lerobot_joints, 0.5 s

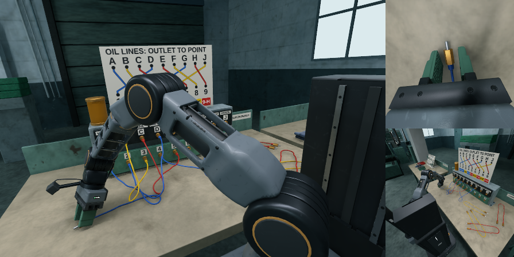R joints 58 49 84 35 48 -102, 416 -419 21, 40 16 -90, 35 -94 -1, 31. Torso joints 499. Base. Camera 294 177 452, -38 -87 -30, -91 42 -5
{"j1.pos": 58.1, "j2.pos": 48.6, "j3.pos": 84.0, "j4.pos": 34.6, "j5.pos": 48.4, "j6.pos": -102.2, "grip.pos": 33, "t1.pos": 498.9, "forward.pos": 0.0, "left.pos": 0.0, "turn_left.pos": 0.0}

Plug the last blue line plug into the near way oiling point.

{"j1.pos": 58.0, "j2.pos": 48.6, "j3.pos": 84.2, "j4.pos": 34.7, "j5.pos": 48.2, "j6.pos": -102.3, "grip.pos": 0, "t1.pos": 498.9, "forward.pos": 0.0, "left.pos": 0.0, "turn_left.pos": 0.0}
